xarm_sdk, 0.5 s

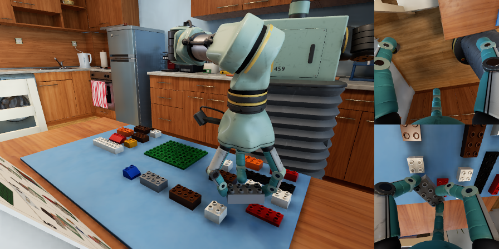R 594 -112 827, -11 3 -99, -67 74 10, 41, tips 0 -39 146, 5 3 136, -31 26 146. L 496 302 1010, 0 0 -100, 0 -100 0, 142, tips 0 82 147, 71 -41 147, -71 -41 147. Base. Camera 945 -98 1050, -90 -32 -31, -34 94 0
right.set_servo_cartesian([593.6, -112.3, 827.1, 174.4, -3.6, -137.4])
right.set_gripper_position(247)
right.move_thumb(0.0, -39.4, 146.3)
right.move_index(4.9, 2.9, 136.4)
right.move_middle(-31.3, 26.1, 146.4)
left.set_servo_cartesian([496.3, 301.7, 1009.7, 179.9, 0.1, 0.0])
left.set_gripper_position(850)
left.move_thumb(0.0, 82.0, 146.6)
left.move_index(71.1, -41.1, 146.5)
left.move_middle(-71.1, -41.0, 146.5)
base.move(0.0, 0.0, 0.0)

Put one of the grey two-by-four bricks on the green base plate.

right.set_servo_cartesian([560.4, -152.7, 825.2, 175.6, -0.7, -113.3])
right.set_gripper_position(159)
right.move_thumb(1.0, -11.4, 137.3)
right.move_index(4.9, 2.8, 136.4)
right.move_middle(-12.3, -9.9, 132.4)
left.set_servo_cartesian([496.4, 301.8, 1009.6, 180.0, 0.1, 0.0])
base.move(0.0, 0.1, 0.0)
